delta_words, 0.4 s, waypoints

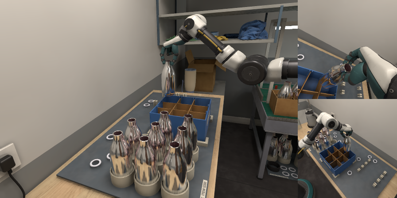R 90 156 921, -15 98 9, -82 -18 54, 27, tips 14 24 124, 25 65 125, 6 67 125, -10 42 56, -22 42 51. Base. Camera 1409, -2 36 93, 100 5 0

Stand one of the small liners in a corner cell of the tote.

R right 19 down 15 away 35 tipaway 0 close 15t502518496i498492498m500491497r500500500l500500500 B500500500
